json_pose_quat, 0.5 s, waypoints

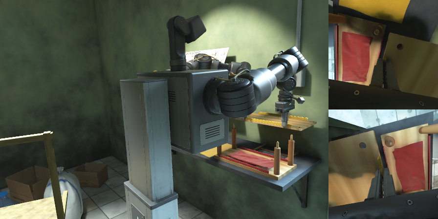R 649 -102 1023, 1 -1 -100, -100 -5 0, 4. L 636 135 1023, 1 0 -100, 100 5 1, 4. Base. Camera -519 -729 1368, 55 81 -19, 82 -57 -6
{"right": {"position": [0.649, -0.102, 1.023], "rotation": [0.000, 0.726, -0.688, 0.004], "gripper": 0.004}, "left": {"position": [0.636, 0.135, 1.023], "rotation": [0.002, 0.688, 0.726, 0.004], "gripper": 0.004}, "base": [0.000, 0.000, 0.000]}

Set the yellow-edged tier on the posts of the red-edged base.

{"right": {"position": [0.468, -0.100, 1.025], "rotation": [-0.008, 0.726, -0.688, 0.004], "gripper": 0.000}, "left": {"position": [0.456, 0.137, 1.024], "rotation": [0.005, 0.688, 0.725, 0.004], "gripper": 0.000}}
